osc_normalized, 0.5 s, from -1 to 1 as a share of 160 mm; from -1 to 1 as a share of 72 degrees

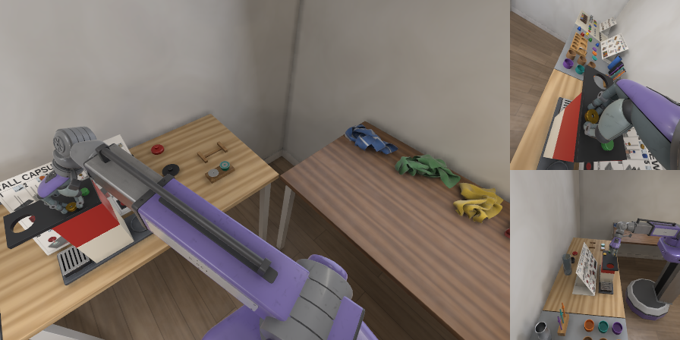R 625 357 306, 0 0 -100, 28 96 0, 22, tips 15 28 123, 24 65 123, 6 65 123, -9 31 78, -18 32 70. Base. Camera 22 129 894, 55 -36 -75, -55 -84 0

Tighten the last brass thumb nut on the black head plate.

[-0.003, -0.001, -0.003, -0.002, 0.006, -0.476, 0.90, 0.009, 0.087, -0.025, -0.008, -0.025, -0.007, 0.000, -0.019, -0.010, 0.000, -0.005, -0.026, 0.009, -0.010, -0.038, 0.000, 0.000, 0.000]
